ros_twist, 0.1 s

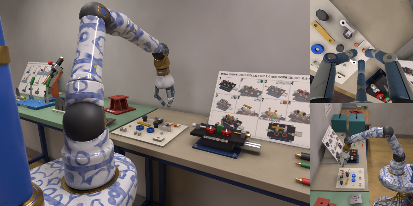R 578 34 118, 24 -1 -97, 27 -96 8, 20, tips 0 -19 146, 15 9 146, -15 9 146. Base. Camera -300 -450 389, 82 52 -26, 53 -85 -2

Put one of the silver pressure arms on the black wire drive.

twist: {linear: {x: 0.070, y: 0.213, z: -0.109}, angular: {x: -0.15, y: 0.84, z: -0.15}}
gripper: {position: 0.022}
thumb: {thumb_x: 0.000, thumb_y: 0.000, thumb_z: 0.000}
index: {index_x: 0.000, index_y: 0.000, index_z: 0.000}
middle: {middle_x: 0.000, middle_y: 0.000, middle_z: 0.000}
cmd_vel: {linear: {x: 0.000, y: 0.000}, angular: {z: 0.00}}
